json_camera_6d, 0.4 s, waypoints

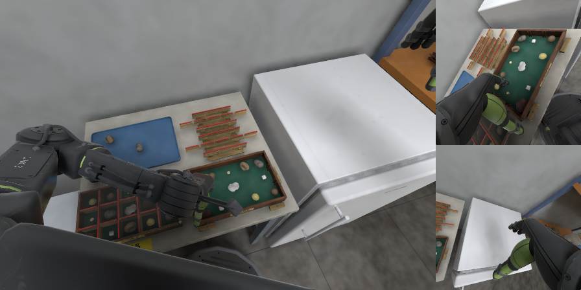R 345 -143 355, 0 56 83, 20 -81 55, 96, tips 15 -12 123, 21 106 124, 4 106 125, -13 107 122, -28 104 102. L -40 164 590, -5 71 70, -24 67 -70, 96, tips 15 12 123, 24 -103 125, 7 -105 125, -10 -40 66, -22 -39 59. Base. Head 12 56. Camera 659, 0 -56 -83
{"right": {"position": [0.345, -0.143, 0.355], "rotation": [-0.979, -0.169, 0.112, 0.203, -0.813, 0.546], "gripper": 0.096, "thumb": [0.015, -0.012, 0.123], "index": [0.021, 0.106, 0.124], "middle": [0.004, 0.106, 0.125], "ring": [-0.013, 0.107, 0.122], "little": [-0.028, 0.104, 0.102]}, "left": {"position": [-0.040, 0.164, 0.590], "rotation": [0.970, 0.204, -0.134, -0.239, 0.672, -0.701], "gripper": 0.096, "thumb": [0.015, 0.012, 0.123], "index": [0.024, -0.103, 0.125], "middle": [0.007, -0.105, 0.125], "ring": [-0.010, -0.040, 0.066], "little": [-0.022, -0.039, 0.059]}, "base": [0.000, 0.000, 0.000], "head": [0.204, 0.980]}

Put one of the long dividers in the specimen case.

{"right": {"position": [0.344, -0.143, 0.355], "rotation": [-0.979, -0.168, 0.113, 0.203, -0.813, 0.546], "gripper": 0.096, "thumb": [0.015, -0.012, 0.123], "index": [0.021, 0.106, 0.124], "middle": [0.004, 0.106, 0.125], "ring": [-0.013, 0.107, 0.122], "little": [-0.028, 0.104, 0.102]}, "left": {"position": [-0.036, 0.148, 0.599], "rotation": [0.979, 0.174, -0.110, -0.201, 0.688, -0.697], "gripper": 0.079, "thumb": [0.015, -0.003, 0.125], "index": [0.024, -0.093, 0.126], "middle": [0.007, -0.095, 0.125], "ring": [-0.010, -0.040, 0.065], "little": [-0.021, -0.039, 0.059]}, "base": [0.000, 0.000, -0.001], "head": [0.204, 0.980]}
